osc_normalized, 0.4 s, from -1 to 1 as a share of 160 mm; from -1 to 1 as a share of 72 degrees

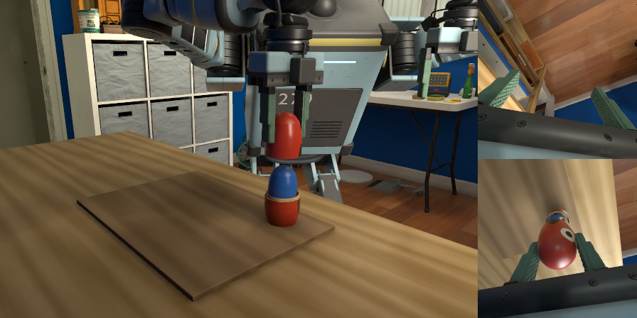R 576 -164 159, 0 -1 -100, -52 86 -1, 53. L 411 203 203, 0 0 -100, 0 100 0, 110. Base. Camera 1144 -267 281, -96 6 -28, 6 100 0

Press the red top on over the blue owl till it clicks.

[0.001, 0.016, -0.061, 0.002, 0.001, 0.013, 0.22, 0.000, 0.000, 0.000, 0.000, 0.000, 0.000, -1.00, 0.000, 0.000, 0.000]
